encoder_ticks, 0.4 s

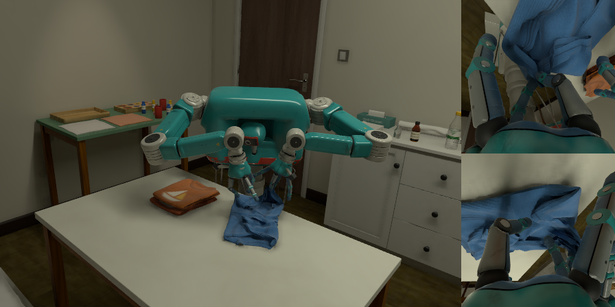R joints 68 33 -57 112 80 -94 -33, 370 -49 79, -7 19 -98, -48 85 20, 30, tips 0 -22 123, 96 0 109, 0 22 123, -97 0 108. L joints 71 45 -68 129 -99 74 69, 307 61 73, -6 -33 -94, 89 -44 9, 0, tips 0 4 123, 76 0 121, 0 -8 121, -85 0 118. Torso joints 372. Base. Camera 1594 -90 655, -94 -1 -33, -2 100 3
2817,2420,1402,3318,2963,978,1674,30,0,-22,123,96,0,109,0,22,123,-97,0,108,2851,2563,1277,3520,919,2889,2835,0,0,4,123,76,0,121,0,-8,121,-85,0,118,372,0,0,2048

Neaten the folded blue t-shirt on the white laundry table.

2752,2439,1409,3358,2935,1027,1743,30,0,-22,123,96,0,109,0,22,123,-97,0,108,2851,2563,1277,3520,919,2889,2835,0,0,-18,106,75,0,122,0,19,100,-86,0,117,372,0,0,2048
